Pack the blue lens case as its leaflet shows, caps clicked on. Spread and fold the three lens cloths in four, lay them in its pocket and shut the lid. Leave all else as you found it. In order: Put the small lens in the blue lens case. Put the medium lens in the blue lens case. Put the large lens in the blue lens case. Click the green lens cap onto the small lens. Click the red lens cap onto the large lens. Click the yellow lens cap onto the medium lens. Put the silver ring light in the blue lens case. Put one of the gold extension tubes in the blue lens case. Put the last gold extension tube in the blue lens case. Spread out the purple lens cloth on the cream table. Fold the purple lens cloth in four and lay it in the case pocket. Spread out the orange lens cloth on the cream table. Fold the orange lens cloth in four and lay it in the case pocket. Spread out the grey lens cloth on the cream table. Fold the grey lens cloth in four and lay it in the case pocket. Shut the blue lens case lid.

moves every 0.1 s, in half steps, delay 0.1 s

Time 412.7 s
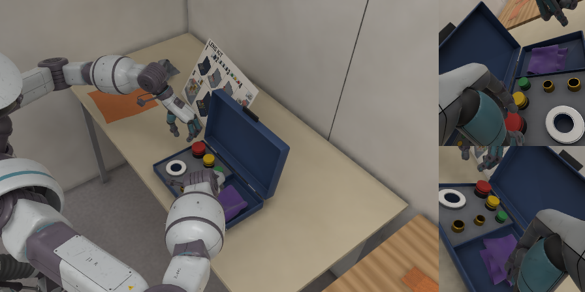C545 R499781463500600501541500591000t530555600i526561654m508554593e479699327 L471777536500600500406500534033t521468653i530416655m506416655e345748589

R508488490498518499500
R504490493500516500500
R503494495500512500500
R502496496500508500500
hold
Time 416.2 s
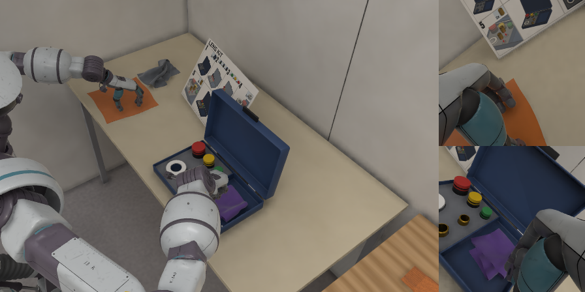C545 R501778460500600500557500582000t530555600i526561654m508554593e477700325 L406805612500600500414500449060t521482653i530402655m506402655e269735587

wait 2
R501500498
R502500496
R503500495498502499500
R507498492498504499500
R508498490
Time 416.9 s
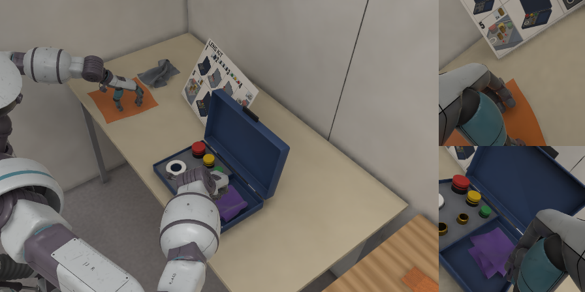C545 R501778459500600500558500582000t530555600i526561654m508554593e477700325 L406805611500600500414500449060t521482653i530402655m506402655e269735587

R508498489500504500500
R509498487500504500500e491498491
R511498483499506497500e491498488
R512498482499506497500e490506485
R511500481500506500500e487508486
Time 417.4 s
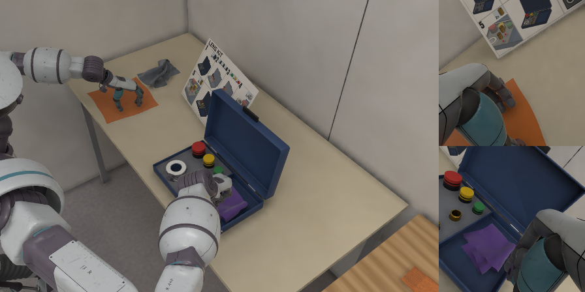C545 R504777456501600499561500579000t530555600i526561654m508554593e475700322 L406805611500600500414500449060t521482653i530402655m506402655e269736587

R512500479500508500500e489508487
R514500478498508499500e488512484
R514498478498508499500e486508483
R513502475500508500500e484510484
R513500475500510500500e485516485
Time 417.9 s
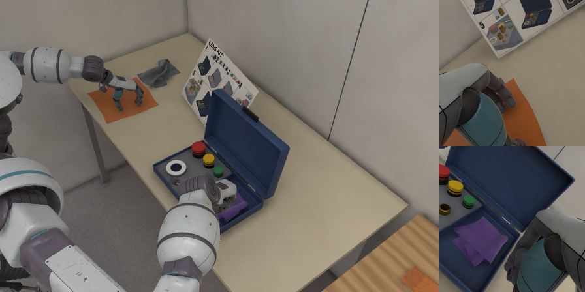C545 R508777450501600499567500574000t530555600i526561654m508554593e472703318 L406805611500600500414500449060t521482653i530402655m506402655e269735587

R512502474499510502500e485518485
R511504476499510502500
R512502479500510500500
R510504478500510500500
R509504480501508503500
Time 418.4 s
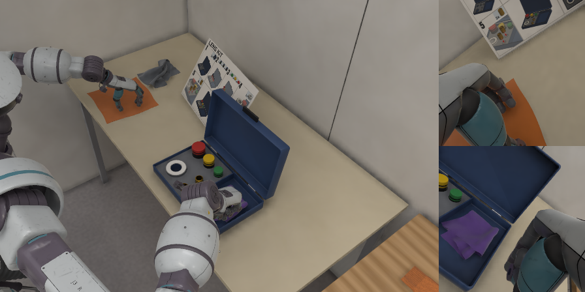C545 R511778444500600499573500569000t530555600i526561654m508554593e468708314 L406805611500600500414500449060t521482653i530402655m506402655e269735587

R508506481501508503500e484528487
R505508482501510503500e488534489 Le501504498
R503510486501510503500e489536492
R503510490503510504500e489540494
R500518491503510504500e488550493
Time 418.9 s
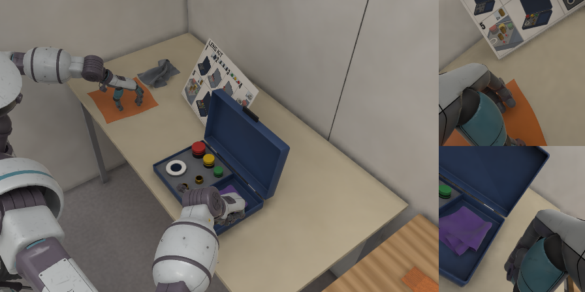C545 R513778439498600501578501562000t530555600i526561654m508554593e464715310 L406804612500600500414500449060t521482653i530402655m506402655e269736587

R500512496503508504500e493542501
R497512501503506504500e495540502
R497512505503506504500e497542505
R494512511503506504500e500544509
R492512514503504504500e500544512
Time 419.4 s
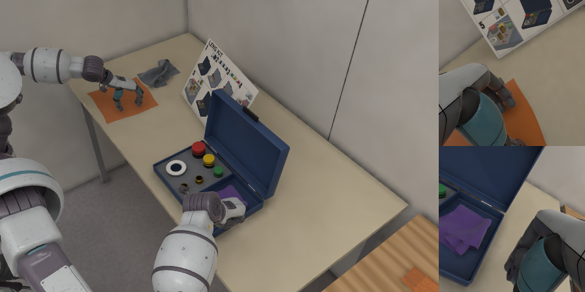C545 R512782438494600504582503557000t530555600i526561654m508554593e462728310 L406805611500600500414500449060t521482653i530402655m506402655e269736587

R491510520504504505500e503546515
R491510525503502506500e507544520
R489512528503502506500e508546523
R487508532504500505500
R485508535503500504500
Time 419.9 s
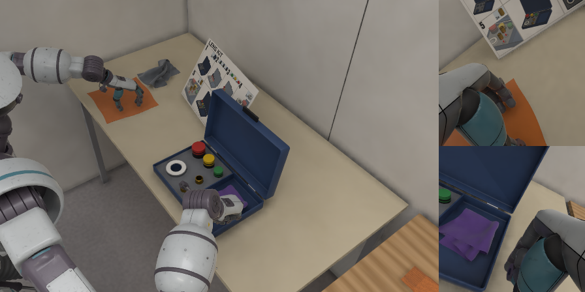C545 R509786445489599507584505554000t530555600i526561654m508554593e463740314 L406805611500600500414500449060t521482653i530402655m506402655e269736587

R485504540503500504500e516542534
R485502544503498504500e518538537
R484500546503496504500e518534537
R480498549504496502500e519530540
R479498550504496502500e520528543
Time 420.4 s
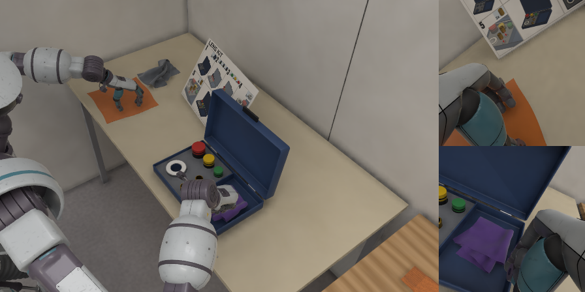C545 R505787457485598509583507556000t530555600i526561654m508554593e467751324 L406805611500600500414500449060t521482653i530402655m506402655e269736587

R478494552502496501500e522526546
R480492553502494501500e525522550
R477490554502494501500e525520550
R477488554500494500500e527516551
R477486551500492500500e527510551
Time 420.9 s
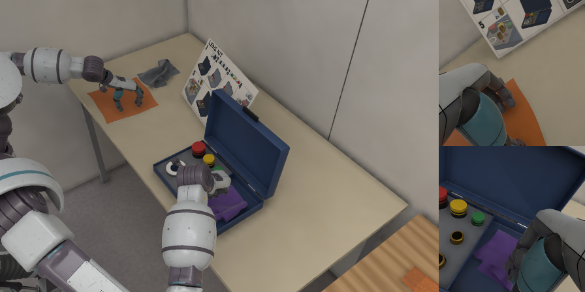C545 R499785471484598510580507559000t530555600i526561654m508554593e474758337 L406805611500600500414500449060t521482653i530402655m506402655e269736587

R476486553501492498500e525508550
R475484550499492497500e525506550
R476480548499492497500e526502553
R477480547499492497500e525498550
R477480547499492497500e525494550
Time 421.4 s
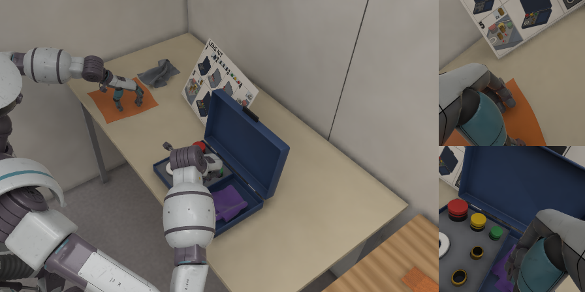C545 R493781483485599508576506565000t530555600i526561654m508554593e481760351 L406805611500600500414500449060t521482653i530402655m506402655e269736587

R476480544499494497500e523492549
R476480539498494495500e521492548
R477480538498492495500e521490546
R478482536498492495500e520486543
R479480534498494495500e518486542
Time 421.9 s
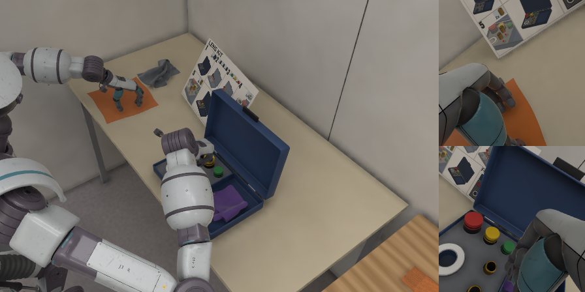C545 R487776495489599506572504570000t530555600i526561654m508554593e487758364 L406805611500600500414500449060t521482653i530402655m506402655e269736587

R481480531498494495500e516484541
R482484529498494495500e516484538
R483484527498494495500e515484535
R485484524497496496500e514484533
R487484520497496496500e511484531
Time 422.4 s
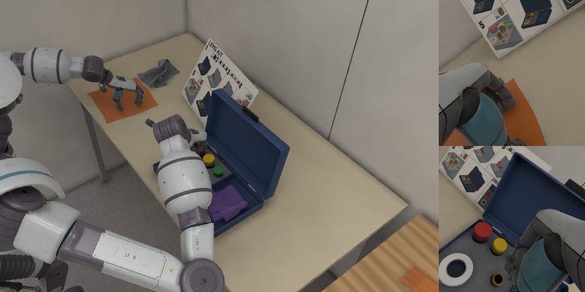C545 R482771503494600503568502573000t530555600i526561654m508554593e492754375 L406805611500600500414500449060t521482653i530402655m506402655e269736587

R486486517498496495500e511484526
R487488516498496495500e510484524
R488490514497496496500e508488523
R491490513499498497500e506488519
R493492512499498497500e505490516
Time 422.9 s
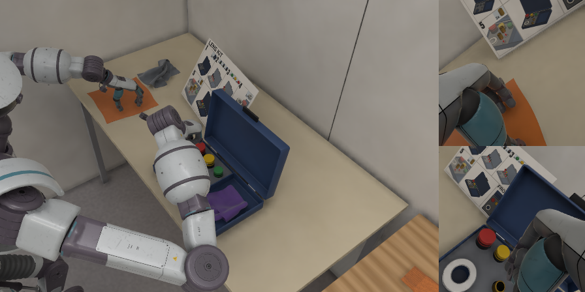C545 R478767508498600501565501576000t530555600i526561654m508554593e495749382 L406805611500600500414500449060t521482653i530402655m506402655e269736587

R495494509499498497500e504492514
R494496506e504494509
R495496504
hold
R500498500498498499500
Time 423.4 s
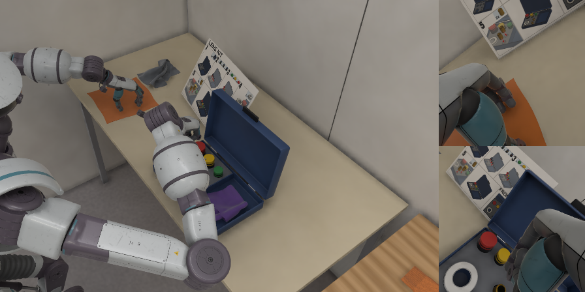C545 R477766510499600500564500577000t530555600i526561654m508554593e496747386 L406805611500600500414500449060t521482653i530402655m506402655e269736587

R500500500
R500500500500500500500
hold
R500500500
Rt499501506i499506502m500500503
Rt498495528i498527505m499502520
Rt495470549i498548503m498524546
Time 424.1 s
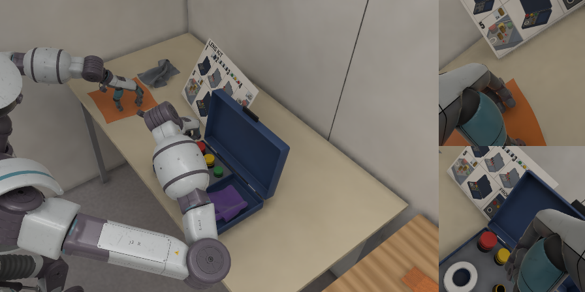C545 R477765510500600500564500577000t530555601i525562654m508554594e496747386 L406805611500600500414500449060t521482653i530402655m506402655e269736587

Rt493441545i502556499m498553555
Rt494439524i505538497m499565539
Rt497463504i505523496m500547514
Rt499484497i504513496m500527500
Ri502507498m500513499
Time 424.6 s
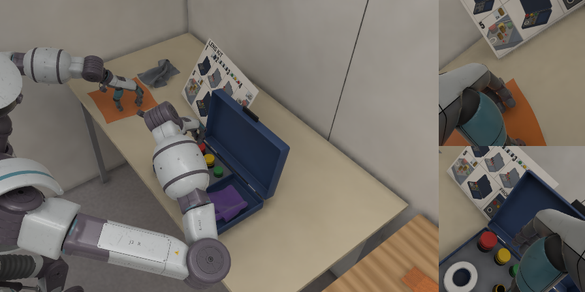C545 R477766510500600500564500577108t522492654i528623656m506618656e496747386 L406805611500600500414500449060t521482653i530402655m506402655e269736587

Rt500496499
hold
Rt500499500
hold
L501504498
L501508498
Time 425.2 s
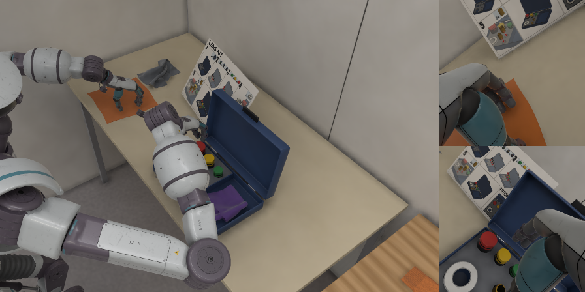C545 R477765510500600500564500577119t522486652i530629654m506630655e496747386 L406805611500600500414500449060t521482653i530402655m506402655e269736587

L501512498
L500512500
L501512498
L501510498
L501510498
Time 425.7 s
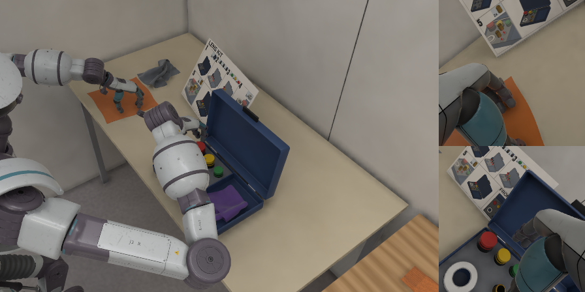C545 R477765510500600500564500577119t522486652i530629654m506630655e496747386 L406808611500600500414500449060t521482653i530402655m506402655e269737586

hold
L500500500
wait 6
L500502500
L498504499
L498506499
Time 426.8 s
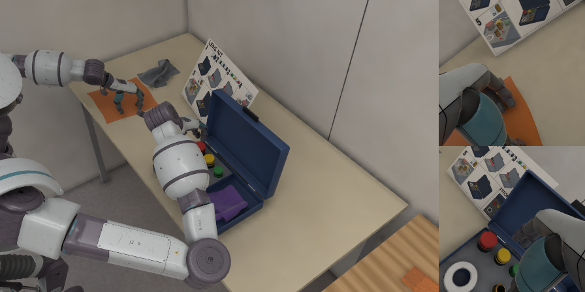C545 R477765510500600500564500577119t522486652i530629654m506630655e496747386 L406808611500600500414500449059t521482653i530402655m506402655e269738586

L500506500
L507506492499498502500
L515506481
L525508470499498502500
L530508466499498502500i500499500
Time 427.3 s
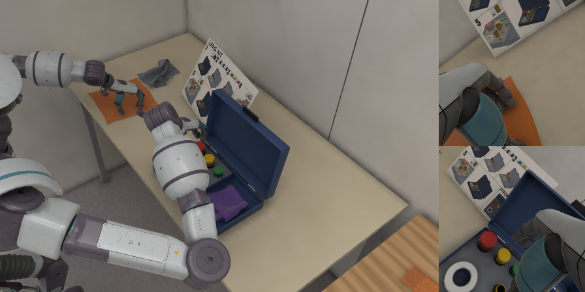C545 R477765510500600500564500577119t522486652i530629654m506630655e496747386 L407809610500600500415500448060t521482653i530402655m506402655e270739587

L533506461499496502500
L535506457499496502500m500499500
L538508455499496502500
L539508453499496502500
L541506450499496502500
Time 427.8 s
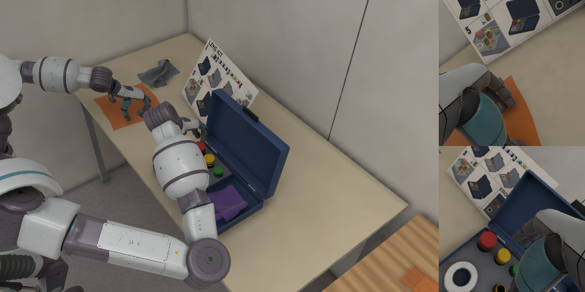C545 R477765510500600500564500577119t522486652i530629654m506630655e496747386 L416808599500600500417500445060t521482653i530402655m506402654e278745588

L544506449499494502500
L547506448499494502500
L547506448499496502500
L548508446499496502500
L548506446500494500500m501500500
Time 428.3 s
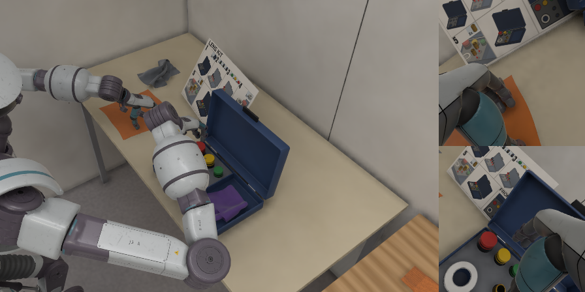C545 R477765510500600500564500577119t522486652i530629654m506630655e496747386 L428808586500600500419500441060t521482653i530402655m506401654e291754588

L546506445499494502500
L547506448499496502500
L546506450i500501500
L543506451501498503500
L541506454m499500500
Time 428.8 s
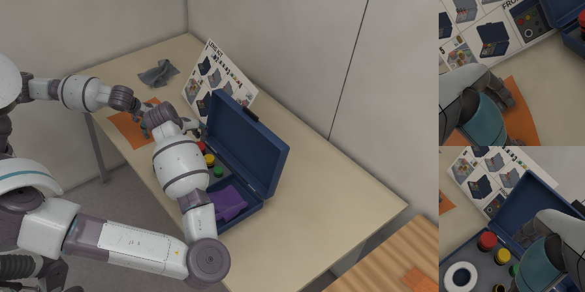C545 R477765510500600500564500577119t522486652i530629654m506630655e496747386 L440808572501600500422500437060t521482653i530402655m507402654e306763586

L539506458500500500500
L537506461
L534506464i500499500
L530506466
L526506473t502500500
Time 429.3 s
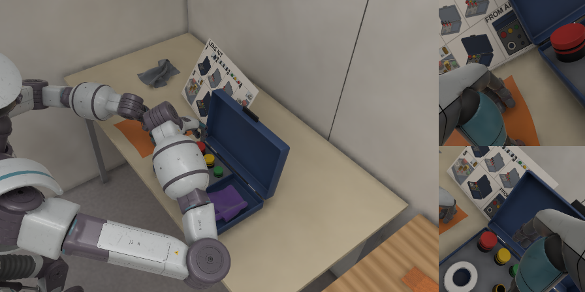C545 R477765510500600500564500577119t522486652i530629654m506630655e496747386 L449808562500600500422500437060t520482653i529402654m506402654e320769583

L517506482i501500500
hold
hold
hold
R498502508t500504502i500497501m500497500 L500498500t500498500i500503500m500502500
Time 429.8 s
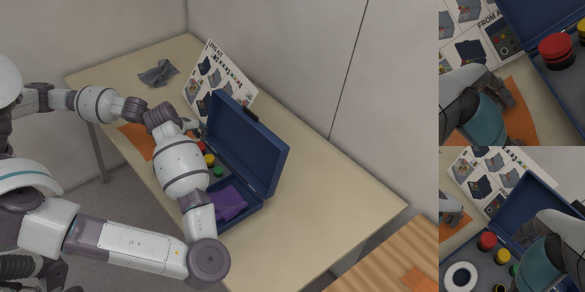C545 R477765510500600500564500577119t522486652i530629654m506630655e496747386 L454808557500600500422500437060t521482653i530402654m506402654e325771581

R493506517t500508501i500494501m500494499 L499490502t500495500i500506500m500506500
R487510527t500511501i500491500m500491499 L497482505i500505500m500509500
R485510535t500512501i500490500m500490500 L494476511t500496500i500505500m500505500
R482512541i500491499m500489500 L489474517500502500500t500496500i500504500m500504500
R480516544i500490500m500489500 L484476521500504500500i500504500m500502500
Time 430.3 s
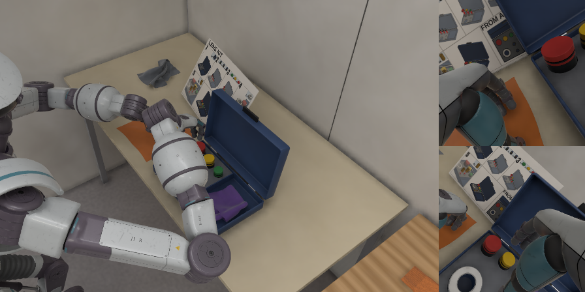C545 R474767516500600500564500577103t522496653i530619654m506621654e496749392 L453805558500600500422500437049t522477653i530408654m506409654e324770582

R480518546i500490500m500489500 L478482527500504500500t500496500e471476516
R480518544501502498500t499501498i500489500m500489500 L476488532500504500500t500495500i500503500m500502500e465474515
R479520543t499505499i500489500m500489500 L475490534500504500500t501483497i500511498m500506499
R480522544501502498500t500508499i500489500m500489500 L473490533500504500500t500499500i499500500m500500501
R480524544t500510500i500489500m499489500e492512544 L473490533500504500500i500497501m500498501
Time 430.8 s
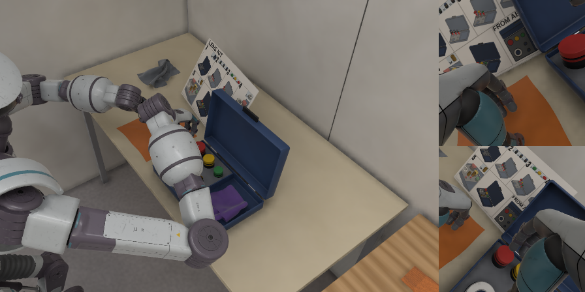C545 R469772527500600500565500576078t521504654i530602654m506603654e494753406 L447800566500600501420501440034t522469653i530415654m506413654e316764586

R480524541500502500500t500510500i500489500m499489500e492510544 L475490534498504499500i500494501
R481522542t500511500i500495500m500495500e489512542 L475492534498504499500m500499500
R480522544502502501500t500511500i500496500m500495500e486514542 L475492534500506500500
R480524541t500511500m500498500e487514541 L474494536
R482530538501504498500t500502500i500496500m500498500e486516538 L474498536499504502500
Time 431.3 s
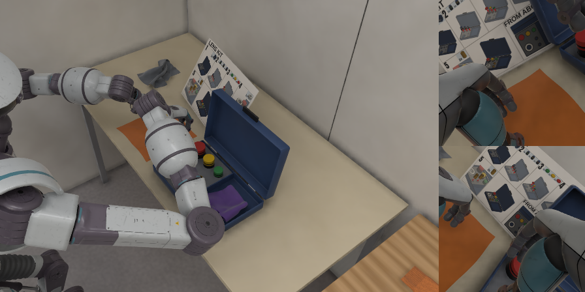C545 R464778539500600500566501575049t521520653i530589654m506590654e491757418 L440798575500600501417501444040t522472653i530412654m506412655e306759588

R481532535t501512498i500490498m500494499 L474500536500504500500
R482534533t500501500i500501500m500499500 L474500536500504500500
R483538532500502500500t500504500i500501500m500499500 L473506533498504499500
R483538532t499498501i500506501m500503501 L472504535498504499500
R483540532502502501500 L474504536500504500500
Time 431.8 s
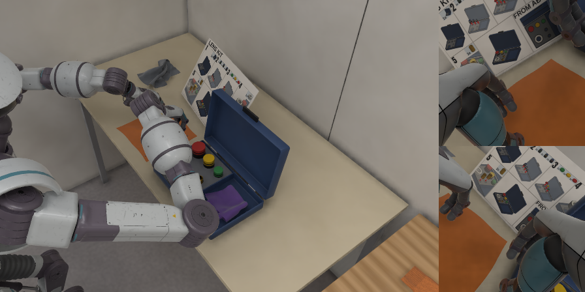C545 R459787549500600499568500574037t522528653i530586654m506586654e487761427 L433798584500600500415500447040t522472653i530412654m506412655e296755589

R485540531503504499500t500499500 L475504534500504500500
R487542525e485516519 L476508532
R488542518e488514514 L477512529500502500500
R493538512e490514506 L481516522500502500500
R496536507 L487518516
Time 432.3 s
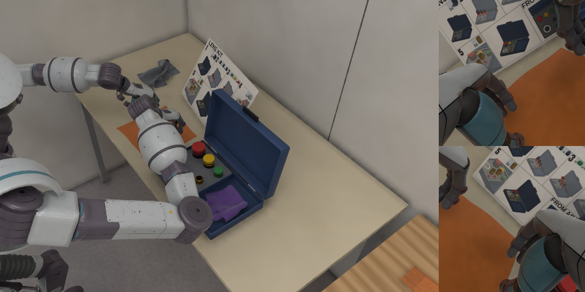C545 R455797556500600500569500572040t521528653i530588654m506588655e482766433 L427800593500600500414500449040t522472653i530412654m506412655e288751588

R498528504 L493518508
R496520503 L495516504
hold
hold
hold
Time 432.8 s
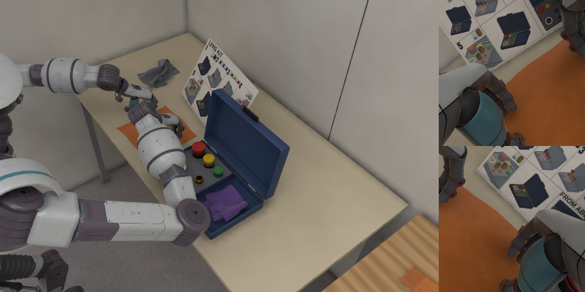C545 R454805557500600500569500572040t521528653i530588654m506588655e481769433 L424804596500600500414500450040t522472653i530412654m506412655e285751588

hold
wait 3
R501508498 L502508501
R501514498 L504516502e504498502
R501516498 L504518502e502500501
R500512500 L503514504
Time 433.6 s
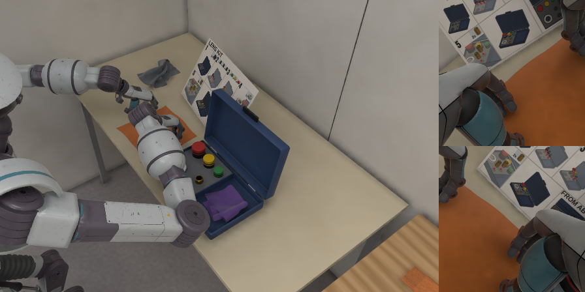C545 R454807557500600500569500572040t521528653i530588654m506588655e480770432 L425806596500600500413500450040t522472653i530412654m506412655e286751588

R500508500 L501512503
R500504500
L500500500
hold
hold
R500504500 L500504500
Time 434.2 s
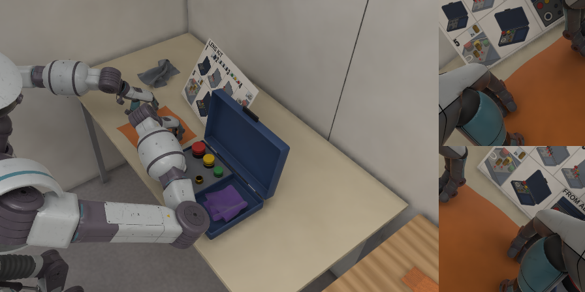C545 R454808557500600500569500572040t521528653i530588654m506588655e480771432 L425808596500600500414500450040t522472653i530412654m506412655e286752588

R500506500 L500506500
R500508500 L500508500
R500508500 L500508500
R500508500 L500510500
R500508500 Lt500501500
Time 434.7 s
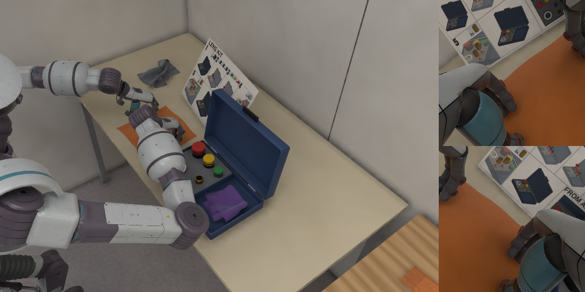C545 R454809557500600500569499572040t521528653i530588654m506588655e480772431 L425808596500600500414500450040t522472653i530412654m506412655e286752587

R500510500
L500508500
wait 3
R502508501497500501500m500500499 L500510500
Lt500501501
R500508500499500502500t500499501 Lm501499500
